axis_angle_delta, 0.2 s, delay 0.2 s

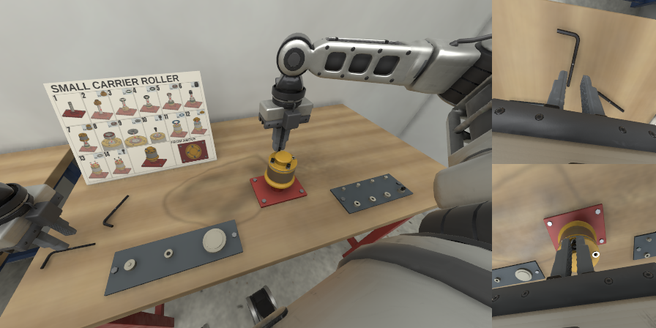R 391 -278 144, 0 0 -100, -19 -98 0, 9. L 425 259 48, 0 0 -100, 97 -26 0, 22. Base. Camera 113 -37 421, 64 -32 -70, -45 -89 0

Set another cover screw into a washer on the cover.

right position: 0.1 0.1 -0.6; gripper: 0.0
left position: 0.0 0.0 0.0
base: 0.0 0.0 0.0
